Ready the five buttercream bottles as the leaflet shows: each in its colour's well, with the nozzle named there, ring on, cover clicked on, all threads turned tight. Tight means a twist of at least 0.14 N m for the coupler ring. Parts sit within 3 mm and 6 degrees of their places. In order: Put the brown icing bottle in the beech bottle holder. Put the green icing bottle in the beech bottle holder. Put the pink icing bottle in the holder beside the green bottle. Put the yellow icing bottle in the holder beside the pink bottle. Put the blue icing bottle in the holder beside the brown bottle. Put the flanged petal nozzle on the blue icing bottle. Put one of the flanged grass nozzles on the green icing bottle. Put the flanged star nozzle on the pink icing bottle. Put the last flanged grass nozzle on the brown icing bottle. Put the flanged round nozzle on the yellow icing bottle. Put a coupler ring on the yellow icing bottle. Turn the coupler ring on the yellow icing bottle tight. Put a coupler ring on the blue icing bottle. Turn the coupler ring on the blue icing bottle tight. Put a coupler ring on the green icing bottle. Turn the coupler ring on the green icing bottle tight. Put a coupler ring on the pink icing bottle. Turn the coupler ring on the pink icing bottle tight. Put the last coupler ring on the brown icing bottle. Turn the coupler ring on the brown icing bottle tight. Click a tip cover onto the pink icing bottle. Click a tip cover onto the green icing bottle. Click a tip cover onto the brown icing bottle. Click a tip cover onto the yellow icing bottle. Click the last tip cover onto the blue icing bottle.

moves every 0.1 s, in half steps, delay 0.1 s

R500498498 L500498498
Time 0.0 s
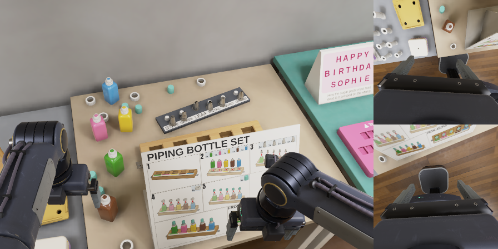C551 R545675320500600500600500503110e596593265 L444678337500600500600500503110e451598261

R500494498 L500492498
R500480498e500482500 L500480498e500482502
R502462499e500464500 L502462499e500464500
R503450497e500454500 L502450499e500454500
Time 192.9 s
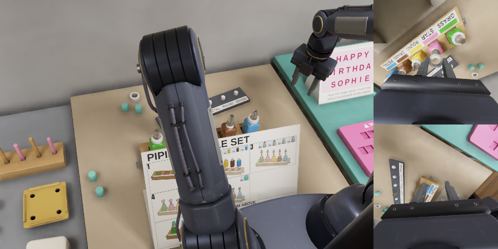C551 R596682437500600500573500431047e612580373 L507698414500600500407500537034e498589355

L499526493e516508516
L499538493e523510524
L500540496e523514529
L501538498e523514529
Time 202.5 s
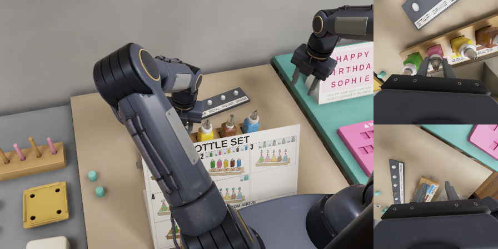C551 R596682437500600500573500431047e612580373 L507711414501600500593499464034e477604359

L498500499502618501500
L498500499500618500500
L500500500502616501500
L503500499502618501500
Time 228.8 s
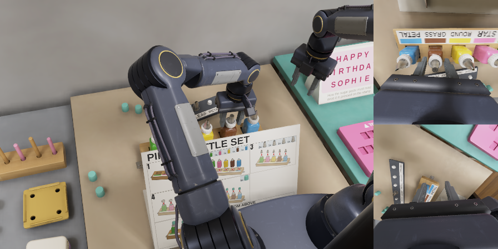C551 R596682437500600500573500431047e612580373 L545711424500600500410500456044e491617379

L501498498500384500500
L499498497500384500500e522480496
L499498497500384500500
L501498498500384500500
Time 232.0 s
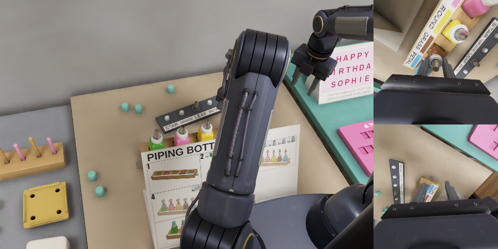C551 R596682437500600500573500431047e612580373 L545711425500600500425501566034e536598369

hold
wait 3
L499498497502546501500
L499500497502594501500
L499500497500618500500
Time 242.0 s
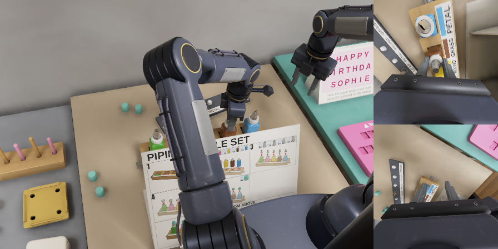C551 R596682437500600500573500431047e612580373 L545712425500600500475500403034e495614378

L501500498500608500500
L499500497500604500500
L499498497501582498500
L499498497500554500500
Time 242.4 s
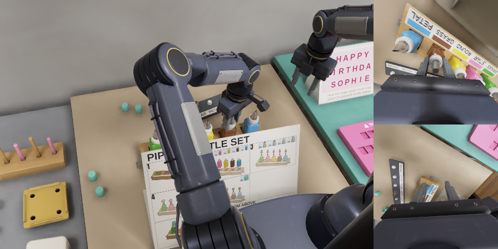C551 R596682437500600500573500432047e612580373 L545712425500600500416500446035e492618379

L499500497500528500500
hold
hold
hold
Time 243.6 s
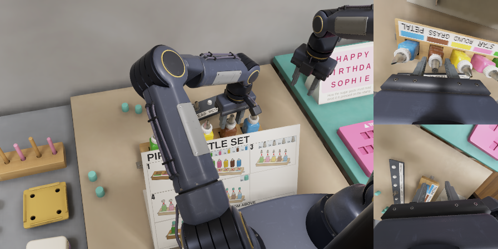C551 R596682437500600500573500431047e612580373 L545712425500600500408500461047e491618379

hold
hold
hold
L501470498e494494494
L499444497500498500500
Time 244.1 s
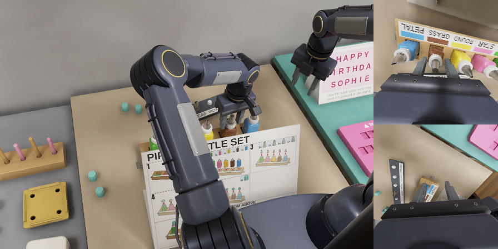C551 R596682437500600500573500431047e612580373 L545711425500600500408500461047e491618379

L488426493500490500500
L474432486500476500497
L449452472500450500500
L424476459500426500500
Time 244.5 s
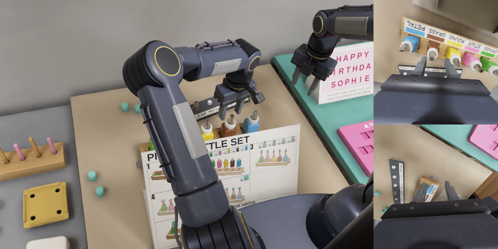C551 R596682437500600500573500431047e612580373 L538697421500600500421500439044e487609371

L411492454500414500500
L406498451500410500500
L404500450499406502500
L405502449497406501500
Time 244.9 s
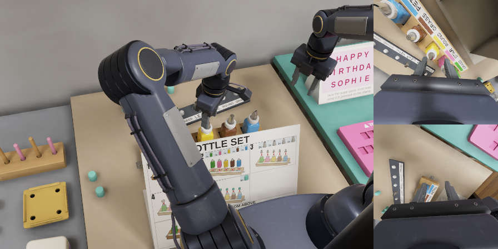C551 R596682437500600500573500431047e612580373 L521697413500600501466500406044e480600357

L405500449498406499500e473470433
L402502449500406500500
L404502450500406500500
L404500450500404500500
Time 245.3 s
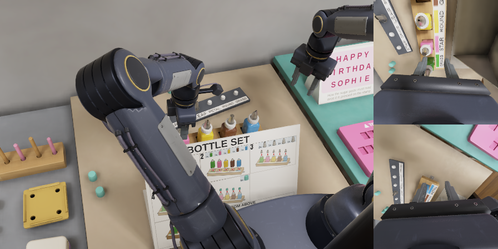C551 R596682437500600500573500431047e612580373 L498697401501600500541500409044e475593343

L406500451499406502500
L407502449499408502500
L405502449500406500500
L407500449500406500500
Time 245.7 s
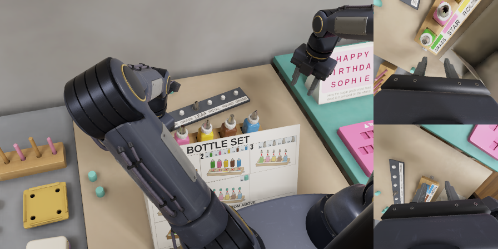C551 R596682437500600500573500431047e612580373 L481698392500600500584500446044e475589332

L404502450500406500500
L409504453500410500500
L411514454500412500500
L416526457499418502500
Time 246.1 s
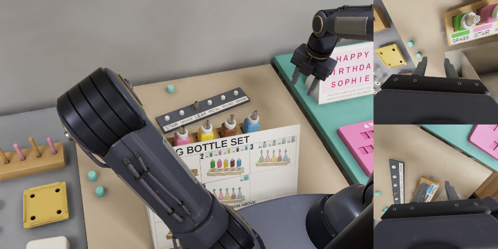C551 R596682437500600500573500431047e612580373 L462699382501600501599499510044e475587326

L430540462499430502500
L443552467500440500500
L457564474500456500500e465532522
L468568483500470500500e465538527
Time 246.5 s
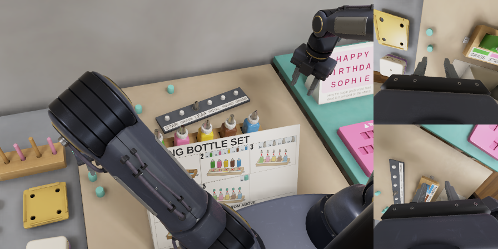C551 R596682437500600500573500431047e612580373 L448712375501600500584500554044e470592329

L484566491500484500500e469538531
L492564493499490502500e473536533
L497556496e477534531
L501546498e484528525
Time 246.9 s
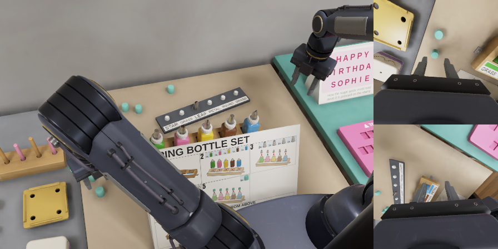C551 R596682437500600500573500431047e612580373 L446724374500600499581500559044e464599335

L503524499e491516516
Le497506505
L501498498
hold
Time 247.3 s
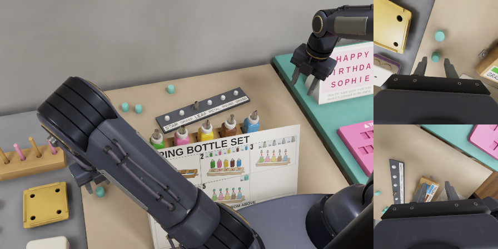C551 R596682437500600500573500431047e612580373 L446727374500600499581500559044e462601337

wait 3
L503498499
L504498500
hold
hold
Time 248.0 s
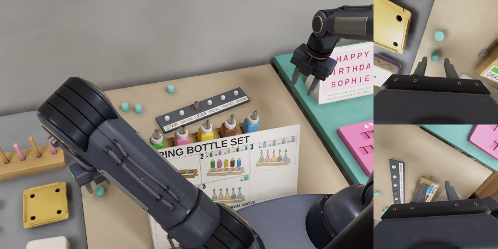C551 R596682437500600500573500431047e612580373 L447727375500600499581500559044e463601337

hold
L502518496
L501536494503498499500
L501542494
L499534497
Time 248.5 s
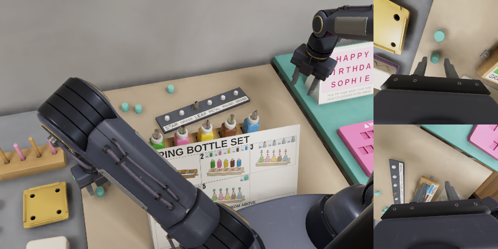C551 R596682437500600500573500431047e612580373 L447732374500600500580499560044e460605339

L503520499
hold
hold
L501496498500500500460
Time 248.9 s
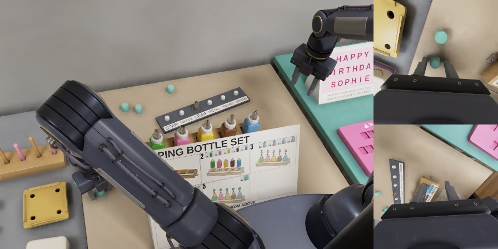C551 R596682437500600500573500431047e612580373 L447736374500600501580499560044e460607341

L501498498500500500460
L500498500500500500460
hold
L503498499500500500469
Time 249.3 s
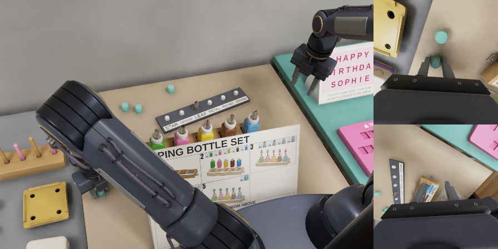C551 R596682437500600500573500431047e612580373 L447736374501600500580499560024e460607341

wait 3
L501498498
hold
hold
L501472498
L502442501
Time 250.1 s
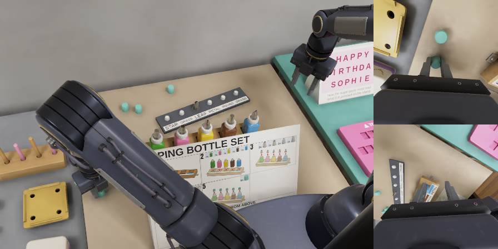C551 R596682437500600500573500431047e612580373 L447734374501600500580499560024e460606340

L505418503500502500500
L510412503
L514404508500502500500
L519404510500502500500
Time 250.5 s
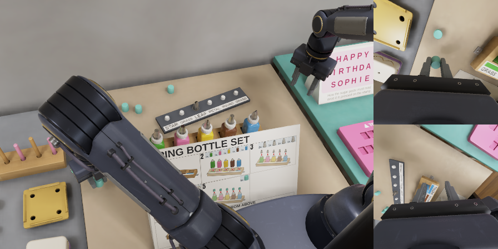C551 R596682437500600500573500431047e612580373 L448716375500600501581499559024e467595332

L530408516500506500500
L539414524500508500500
L553424533500508500500
L566438542500510500500
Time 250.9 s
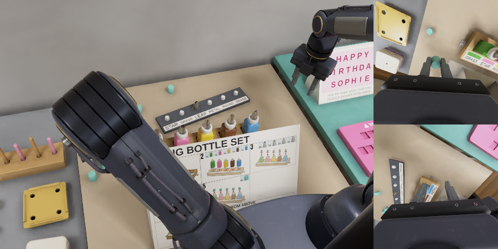C551 R596682437500600500573500431047e612580373 L457697381500600501584499554024e475587325

L582458551500514500500
L590478556500516500500
L593492559500516500500
L595498560500516500500
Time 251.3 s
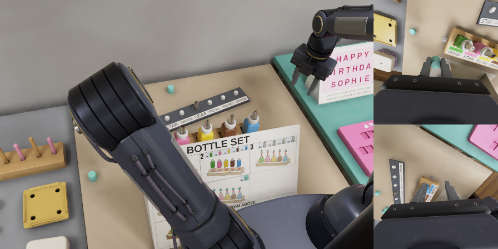C551 R596682437500600500573500431047e612580373 L475693393500600500589500545024e479585330

L593500559500516500500
L593500559500516500500
L588500557500514500500
L585502553500514500500
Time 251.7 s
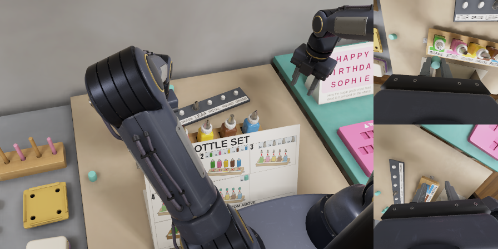C551 R596682437500600500573500431047e612580373 L492693404500600500593500536024e483588342

L575506547500512500500
L568510542502512501500e514522551
L547518530e508520541
L525522516501504498500e506516531
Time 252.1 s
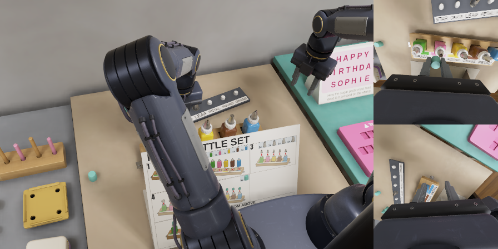C551 R596682437500600500573500431047e612580373 L506696414499600500596501528024e486592352

L511516506501502498500e502510517
hold
hold
hold
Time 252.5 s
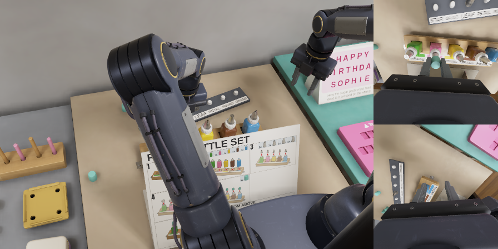C551 R596682437500600500573500431047e612580373 L507698414500600500596500528024e486593354

hold
hold
L499500497
hold
hold
L499498497
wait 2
L502514496
L501530494
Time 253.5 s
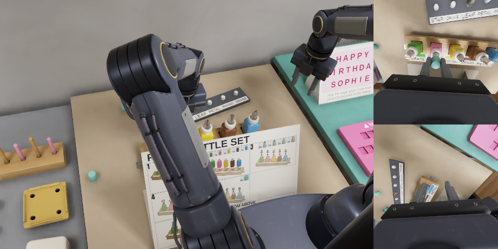C551 R596682437500600500573500431047e612580373 L506699414500600500596500528024e486593354

L500540496
L500540496498500499500
L501530498
L501520498
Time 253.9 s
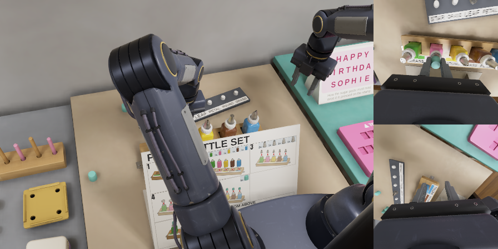C551 R596682437500600500573500431047e612580373 L506706414500600500596500528024e486596358

hold
hold
L499518497500500500500
hold
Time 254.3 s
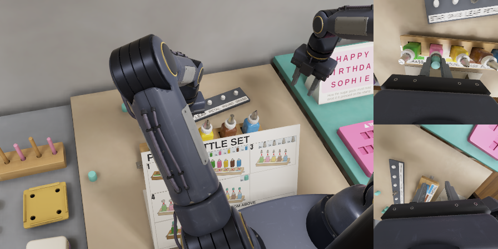C551 R596682437500600500573500432047e612580373 L506706414500600500596500528024e486596358

hold
L500506496
L500498496500500500513
hold
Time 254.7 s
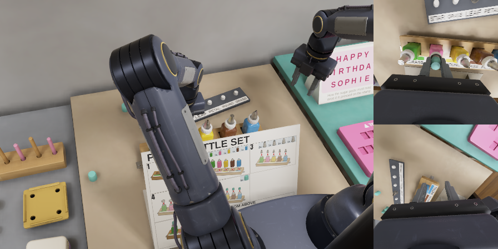C551 R596682437500600500573500431047e612580373 L506706414500600500596500528024e486596358

hold
L501496498
hold
hold
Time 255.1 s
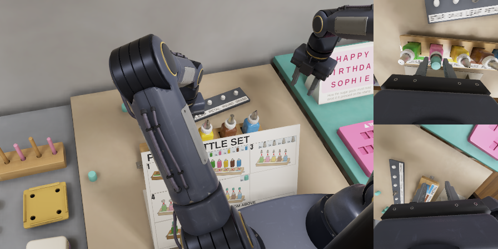C551 R596682437500600500573500431047e612580373 L506706414500600500596500528037e486596358

hold
L501472498500500500506
L496448495
L471446487500496500500
